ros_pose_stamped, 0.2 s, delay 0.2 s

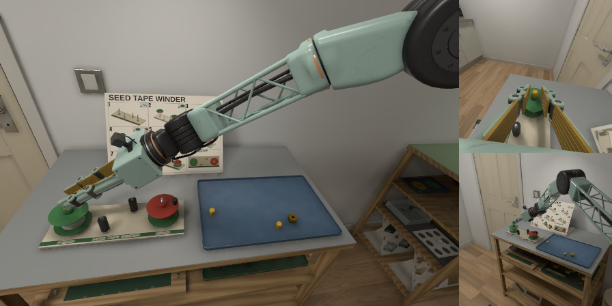R 1188 -467 121, 85 5 -53, 6 -100 0, 31. Base. Camera 908 -19 560, -20 -80 -56, -98 17 10
pose: {position: {x: 1.1877, y: -0.4668, z: 0.1213}, orientation: {x: -0.874, y: -0.028, z: -0.486, w: 0.014}}
gripper: {position: 0.0305}
base: {forward: 0.0000, left: 0.0000, turn_left: 0.000}

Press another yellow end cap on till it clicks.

pose: {position: {x: 1.0940, y: -0.4681, z: 0.1361}, orientation: {x: -0.876, y: -0.016, z: -0.482, w: 0.011}}
gripper: {position: 0.0380}
base: {forward: 0.0000, left: 0.0001, turn_left: 0.000}
